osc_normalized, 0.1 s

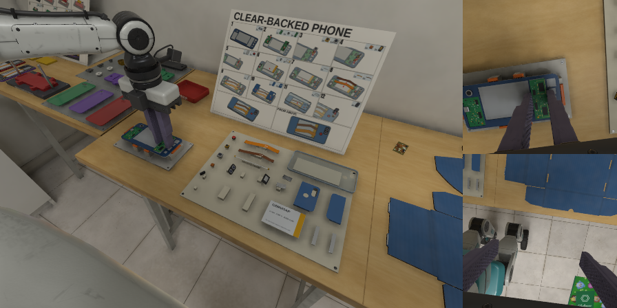R 279 -304 1199, 0 0 -100, 0 -100 0, 128. L 441 397 890, 0 0 -100, -1 -100 0, 23. Base. Head 28 46. Camera 141 38 1286, 61 33 -72, 47 -88 0

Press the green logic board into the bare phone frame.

[0.000, 0.000, 0.000, 0.000, 0.000, 0.000, -1.00, 0.000, 0.000, 0.000, 0.000, 0.000, 0.000, 0.41, 0.000, 0.000, 0.000, 0.000, 0.000]
